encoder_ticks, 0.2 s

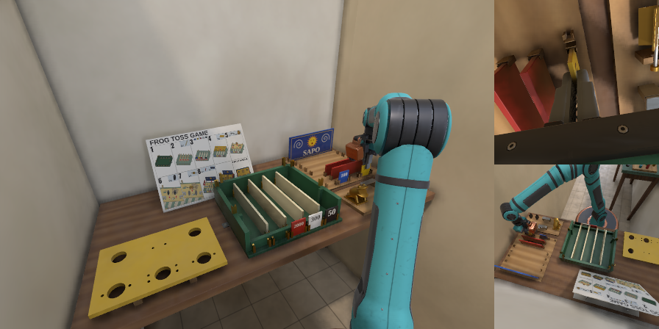R joints 47 16 91 0 73 -136, 567 -548 860, 0 0 -100, -100 2 0, 4. Base. Camera -72 333 1354, 83 -36 -43, -43 -90 -6
2586,2228,3080,2048,2884,498,4,0,0,2048

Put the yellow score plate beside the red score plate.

2586,2224,3066,2048,2903,498,0,0,0,2048
